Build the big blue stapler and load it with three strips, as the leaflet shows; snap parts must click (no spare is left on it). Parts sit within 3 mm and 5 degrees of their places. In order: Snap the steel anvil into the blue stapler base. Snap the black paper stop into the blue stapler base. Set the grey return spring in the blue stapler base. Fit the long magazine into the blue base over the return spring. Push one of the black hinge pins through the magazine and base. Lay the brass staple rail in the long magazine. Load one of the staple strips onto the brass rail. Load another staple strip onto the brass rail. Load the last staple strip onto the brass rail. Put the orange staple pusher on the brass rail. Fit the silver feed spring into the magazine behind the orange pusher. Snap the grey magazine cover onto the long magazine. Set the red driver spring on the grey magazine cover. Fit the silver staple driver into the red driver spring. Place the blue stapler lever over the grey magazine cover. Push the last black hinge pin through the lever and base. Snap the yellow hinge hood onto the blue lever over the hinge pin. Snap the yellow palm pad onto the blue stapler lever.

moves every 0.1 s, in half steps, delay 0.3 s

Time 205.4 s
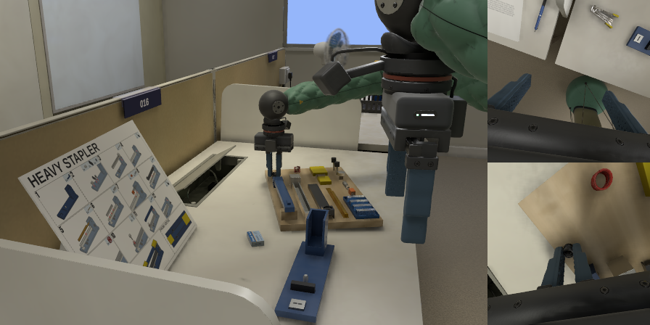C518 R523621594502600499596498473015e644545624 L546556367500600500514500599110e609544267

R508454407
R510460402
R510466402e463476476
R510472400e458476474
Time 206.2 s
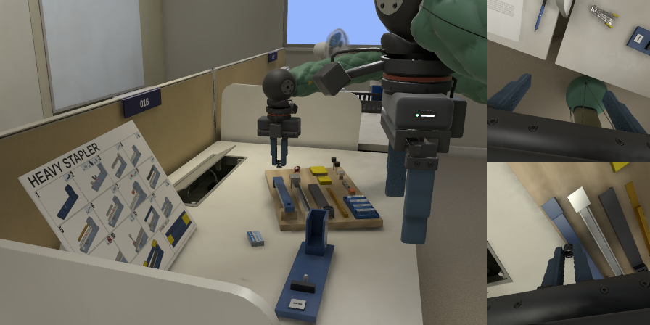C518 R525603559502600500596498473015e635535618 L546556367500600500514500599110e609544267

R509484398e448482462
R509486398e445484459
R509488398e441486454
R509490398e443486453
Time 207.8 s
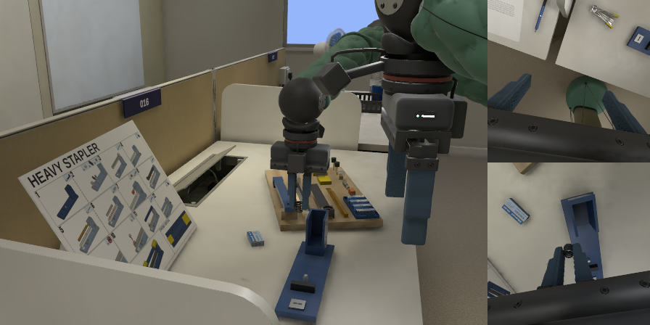C518 R530600474500600500596500473015e595521580 L546556367500600500514500599110e609544267

R506552448
R503548470
R502540487e480524477
R503524497
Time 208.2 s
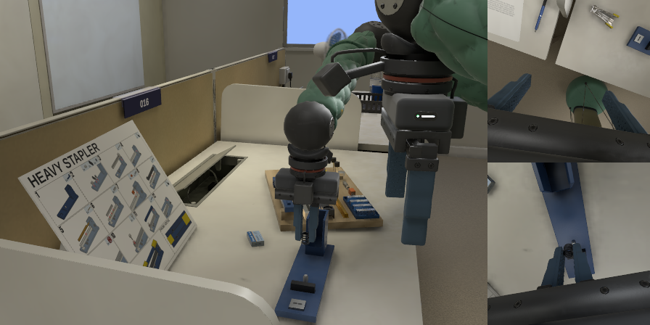C518 R532608455500600500596500473015e585524566 L546556367500600500514500599110e609544267

R504512499
hold
hold
hold
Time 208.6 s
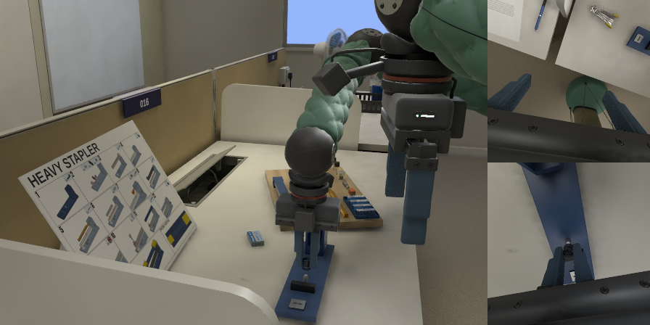C518 R532618450500600499596500473015e581528562 L546556367500600500514500599110e609544267

hold
R501498504
R502498506
hold
hold
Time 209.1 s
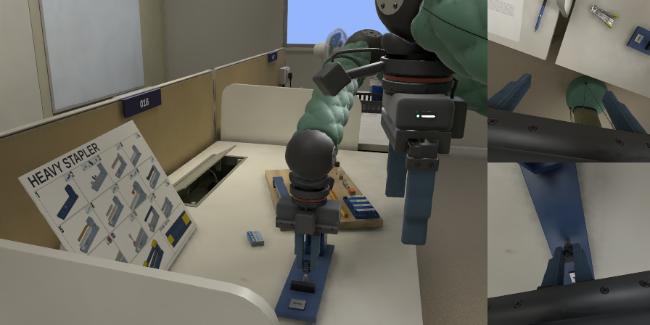C518 R532618450500600499596500473015e581528562 L546556367500600500514500599110e609544267

R503496501
hold
R503498501
R503502501
R503506501
R502508499
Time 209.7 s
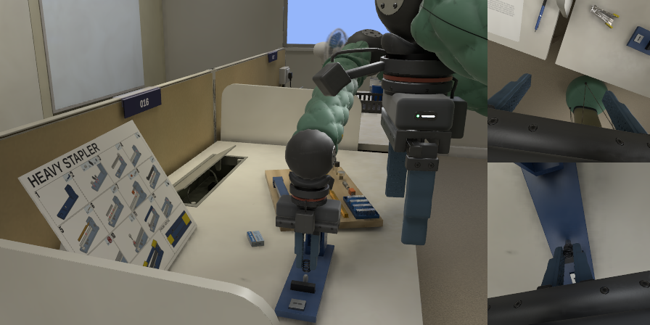C518 R532618450500600499596500473015e581528562 L546556367500600500514500599110e609544267

R502510499501500502500
R501510502
R501508502
R503508501
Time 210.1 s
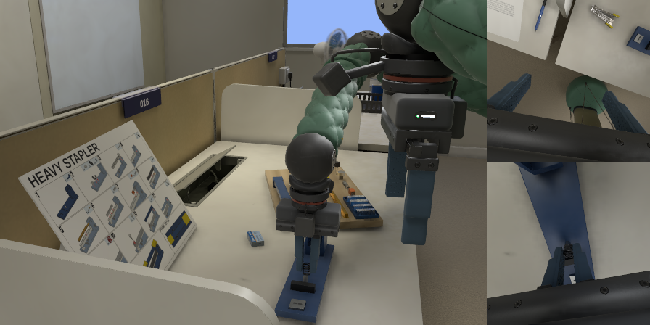C518 R532620450500600499596500473015e581529562 L546556367500600500514500599110e609544267

R503508501
R503504501
R503500501
hold
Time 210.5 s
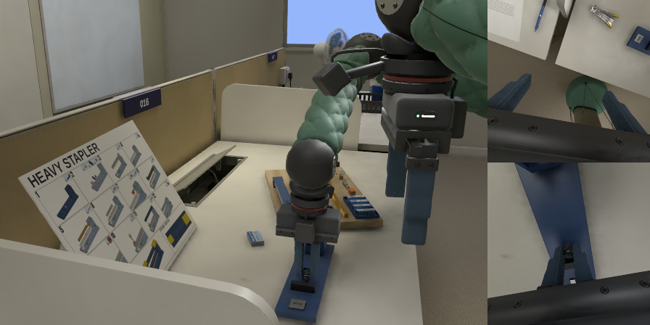C518 R532623450499600500596500473015e580530562 L546556367500600500514500599110e609544267

hold
R503496501500500500513
hold
hold
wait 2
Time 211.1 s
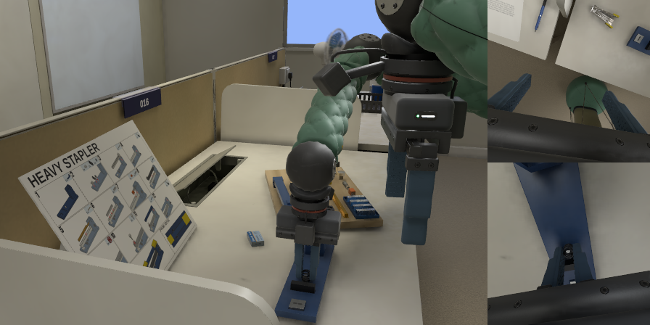C518 R532624450499600500596501473015e580530562 L546556367500600500514500599110e609544267

hold
R502476506500498500508
R502454514
R505436534500498500500
R507430554500496500500e533472542
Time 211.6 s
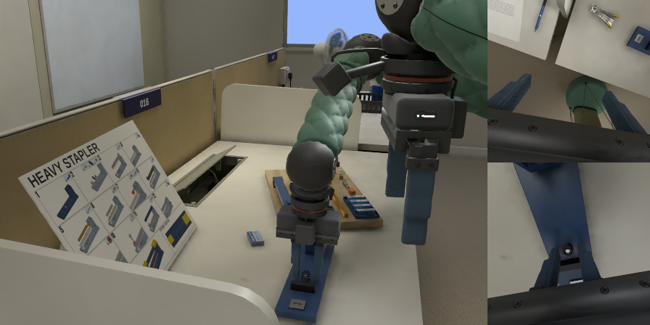C518 R532623450500600500596500473035e580530562 L546556367500600500514500599110e609544267

R507432573500494500500
R504440585499492498500
R505450593499492498500
R506458597499492498500e551500566
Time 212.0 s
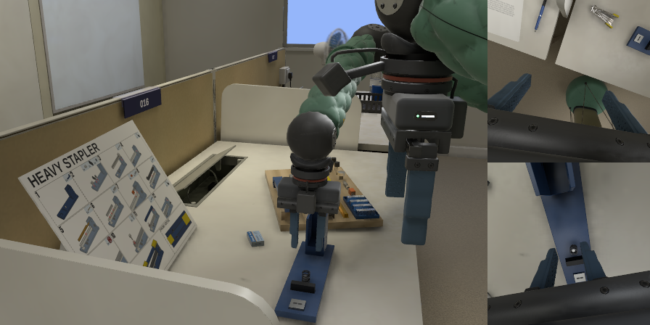C518 R533608461499600500597501476036e588523572 L546556367500600500514500599110e609544267

R507466601500492500500e552502563
R506468603500490500500e552510563
R507474605502490499500e553512561
R507480605501490497500e552514557
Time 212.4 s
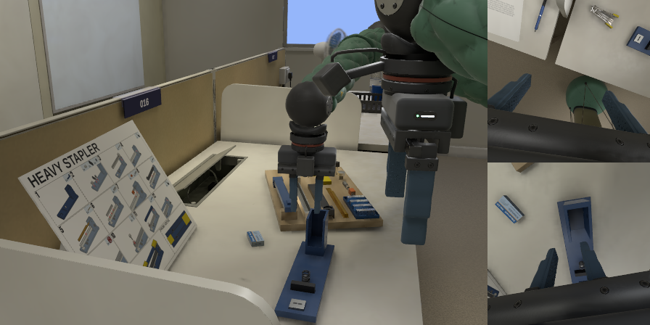C518 R534600479500600499598500481036e598522584 L546556367500600500514500599110e609544267

R507484605499490498500e553518554
R505484608500490500500e555518552
R507490605502492499500e551522547
R507494605501492497500e550524545
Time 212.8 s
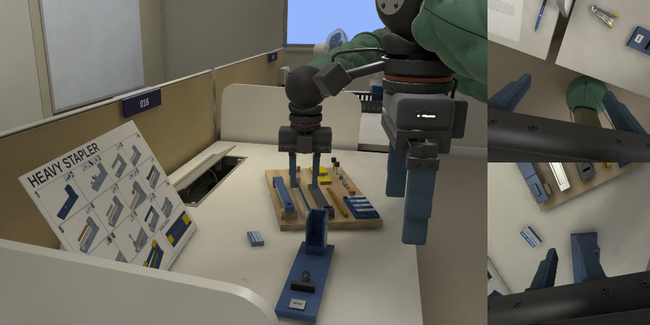C518 R535595501501600499599499489036e611524598 L546556367500600500514500599110e609544267

R507502605499490498500e550528543
R507506605500490500500e548528539
R507512605500492500500e547528535
R506518603500492500500e544530532
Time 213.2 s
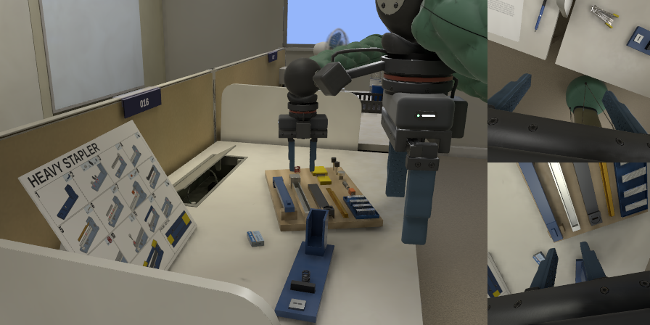C518 R536594524502600499600498496036e625528610 L546556367500600500514500599110e609544267

R505526601502492499500e541532529
R505536595502494499500e535532524
R506548578500496500500e525534519
R506554557500496500500e512526511
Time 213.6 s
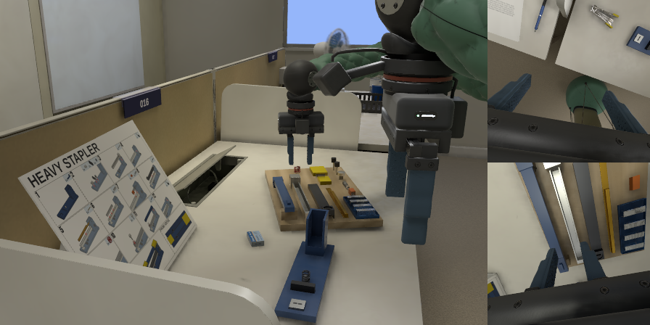C518 R537598546502600499600498503036e638533619 L546556367500600500514500599110e609544267

R503550535502496499500e499522504
R501540516e492520501
R502522506e489510497
hold
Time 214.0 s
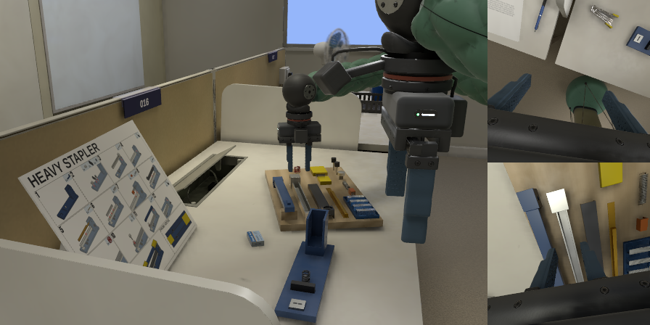C518 R538609561503600499600497506036e646540624 L546556367500600500514500599110e609544267

hold
hold
hold
hold
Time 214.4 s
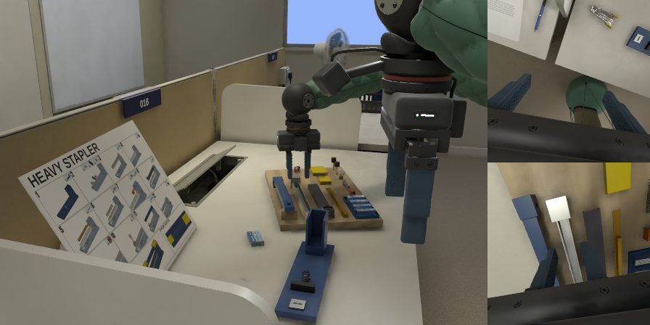C518 R538613563503600500600497507036e646542625 L546556367500600500514500599110e609544267

R501498497
hold
R501496497
hold
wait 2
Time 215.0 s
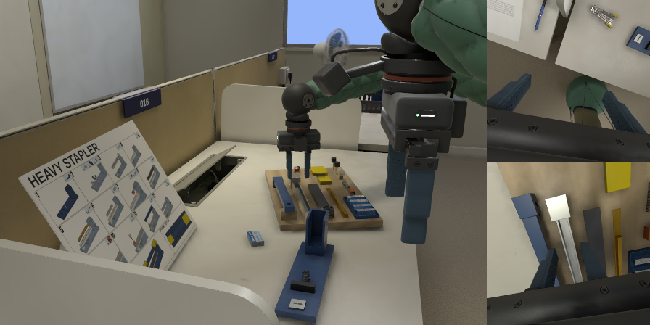C518 R538613562503600500600497507036e646542625 L546556367500600500514500599110e609544267

R502516499
R503536501
R503540501
R503532501
R502526499
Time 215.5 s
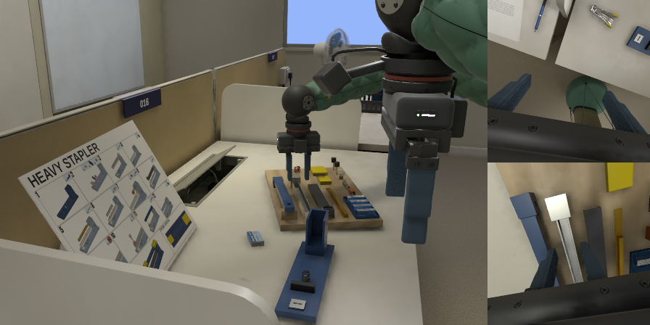C518 R538617562503600500600497507036e645544625 L546556367500600500514500599110e609544267

R502518499
R502510499
R502506499
hold
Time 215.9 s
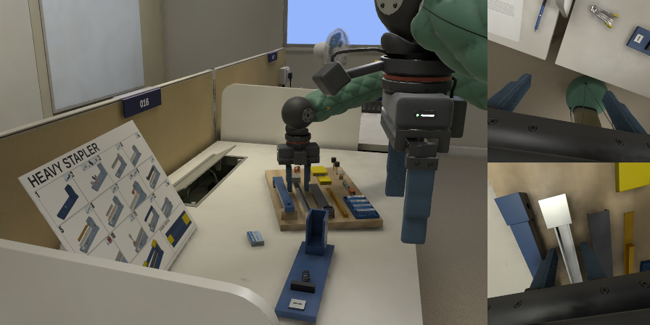C518 R538623562503600500600497507036e645546625 L546556367500600500514500599110e609544267

hold
R502496499500500500464
hold
hold
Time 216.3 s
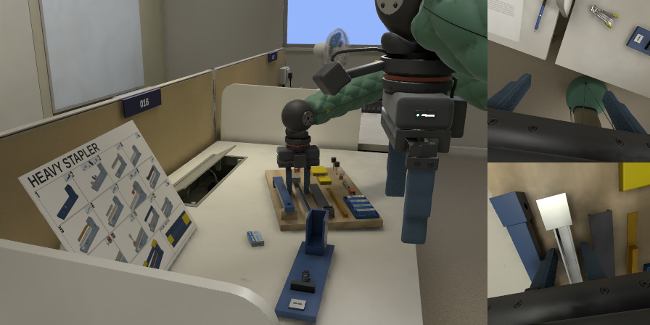C518 R538624562503600500600497507036e645546625 L546556367500600500514500599110e609544267

hold
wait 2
R502476499e489488493
R500454494500502500500
R500432475500504500500
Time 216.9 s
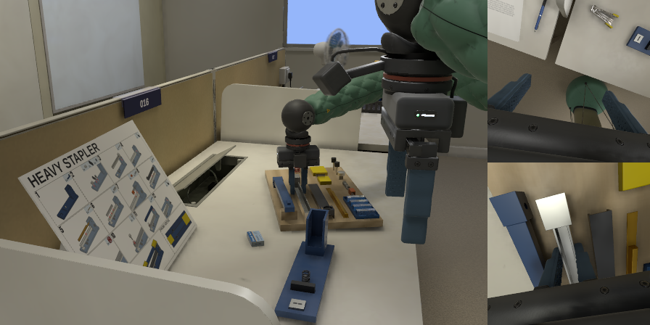C518 R538624562503600500600497507020e645546625 L546556367500600500514500599110e609544267

R502422453500506500500
R501426432501506502500e463466476
R502436415500508500500e455464472
R501446407500510500500e447468467
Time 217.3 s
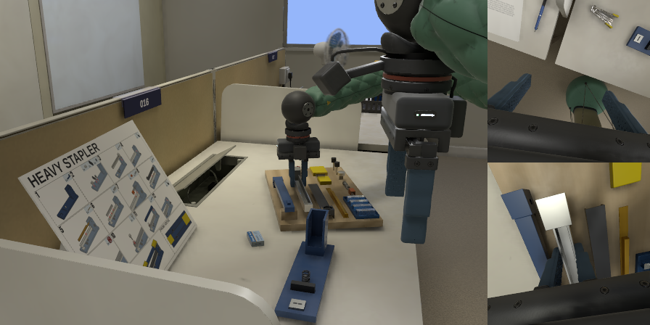C518 R538614559503600500600497505020e643541623 L546555367500600500514500599110e609544267

R502454403498510501500e444470463
R502464401498510501500e441472460
R501466399501512502500e437470455
R502472401501512502500e436474451
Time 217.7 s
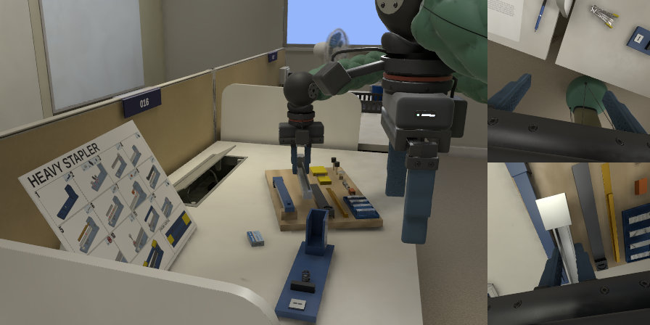C518 R538602541502600500600498498020e635534618 L546556367500600500514500599110e609544267

R502476396498512501500e435474448
R504482396498512501500e433476444
R502486396501512502500e433478442
R502488394501510502500e431480436
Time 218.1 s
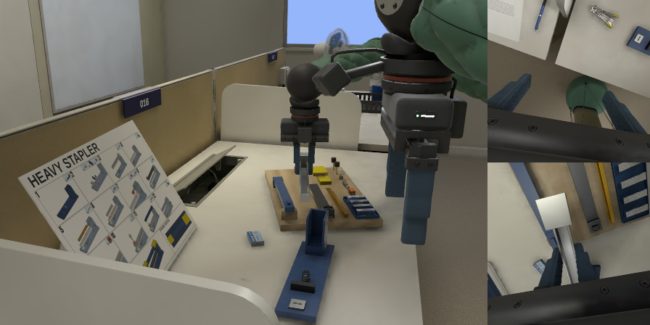C518 R537596519501600500599499489020e623527608 L546556367500600500514500599110e609544267

R502492396498510501500e432484434
R502500396498510501500e434488431
R503506398499508503500e435490429
R502514409499508503500e440496431
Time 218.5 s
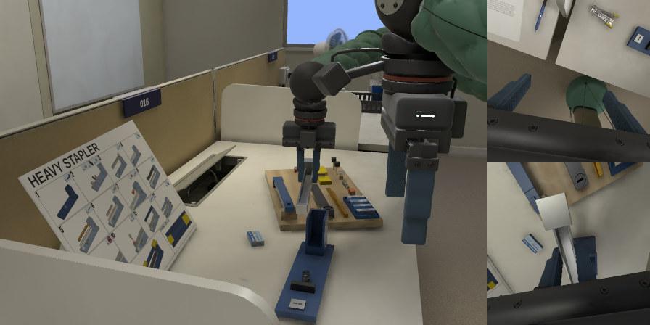C518 R537594499501600500598499482020e613522599 L546556367500600500514500599110e609544267

R503518423498506501500
R502526449500504500500
R503528472
R503520489
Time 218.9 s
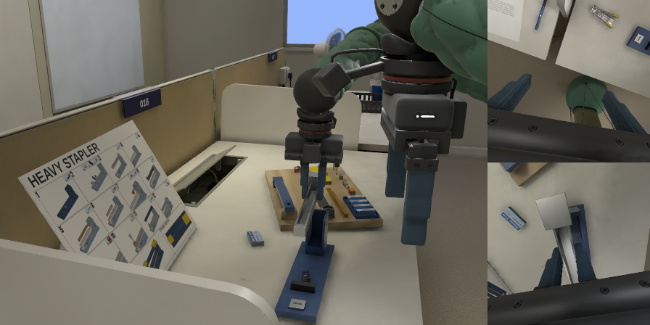C518 R537596477500600500597500475020e600519585 L546556367500600500514500599110e609544267

R503510497498500501500
R503500501
hold
hold
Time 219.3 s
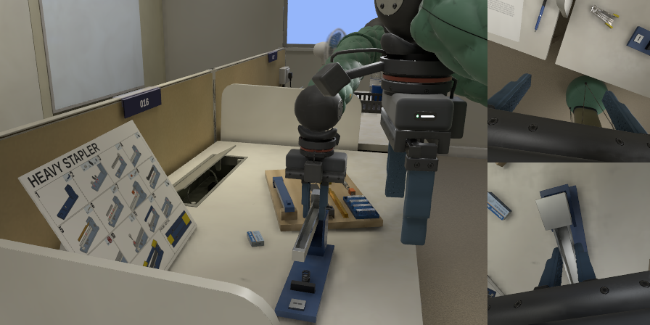C518 R537602469500600500596500473020e595521579 L546556367500600500514500599110e609544267

hold
hold
R502496506
hold
R503496503
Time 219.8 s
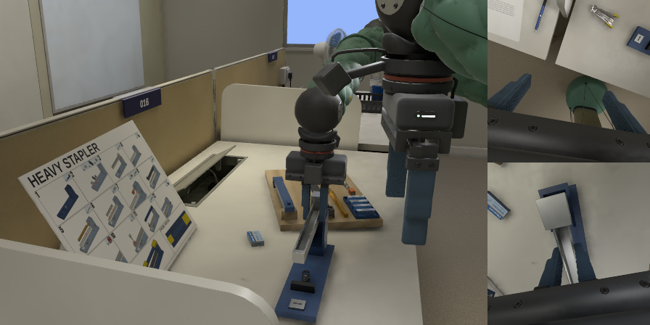C518 R537602469500600500596500473020e594521579 L546556367500600500514500599110e609544267

hold
hold
hold
R503502501
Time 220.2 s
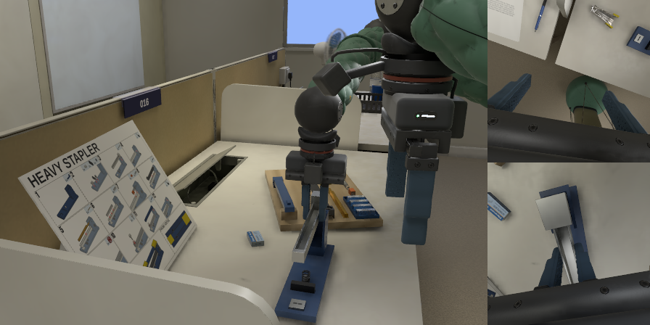C518 R537602469500600500596500473020e595521579 L546556367500600500514500599110e609544267

R503506501
R503508501
R501508502
R503508501
R502508499
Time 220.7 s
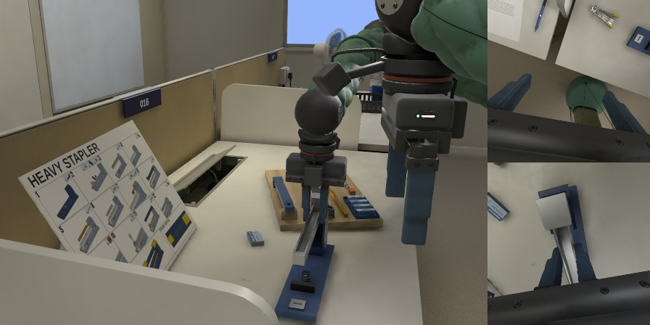C518 R537604469500600500596500473020e594522579 L546556367500600500514500599110e609544267

R502508499
R503508501
R503506501
R503506501
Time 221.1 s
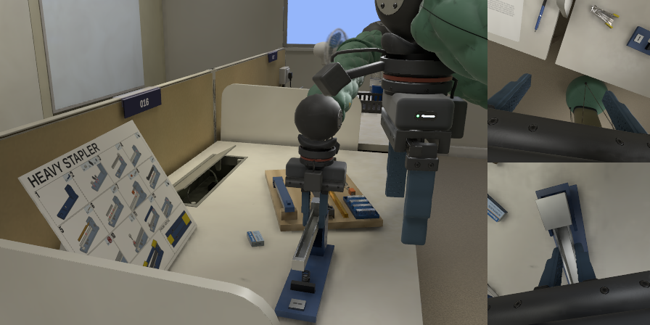C518 R537606469500600500596500473020e594523579 L546556367500600500514500599110e609544267

R503508501
R501508502e491506492
R501508502
R503506501
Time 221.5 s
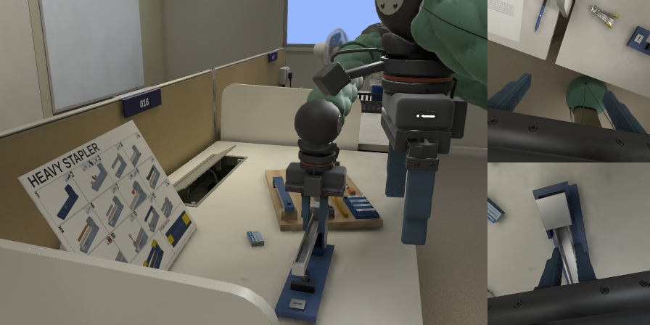C518 R537609469500600500596500473020e593525579 L546556367500600500514500599110e609544267

R503508501
R503508501
R503508501
R503508501
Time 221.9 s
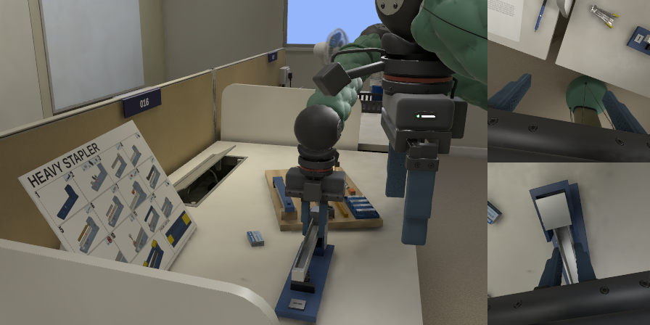C518 R537611469500600500596500473020e593525579 L546556367500600500514500599110e609544267

R503508501
R503508501
R503508501
R503508501
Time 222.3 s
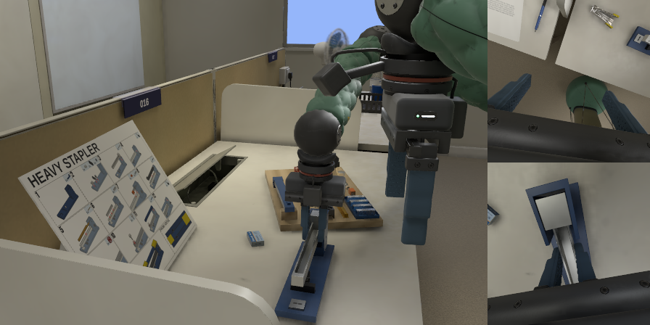C518 R537614469500600500596500473020e592526579 L546556367500600500514500599110e609544267

R501508502
R501506502
R503506501
R503506501
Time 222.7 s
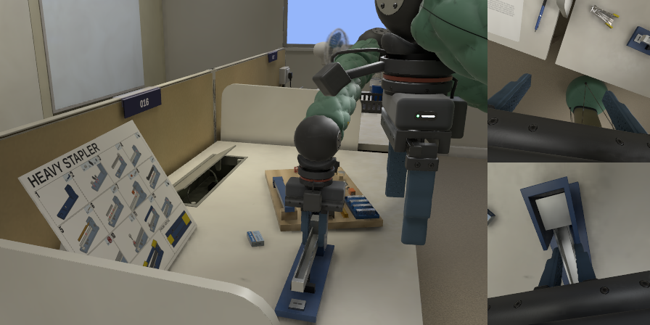C518 R537616469500600500596500473020e592527579 L546556367500600500514500599110e609544267

R503506503
R504506505
R504506505
hold
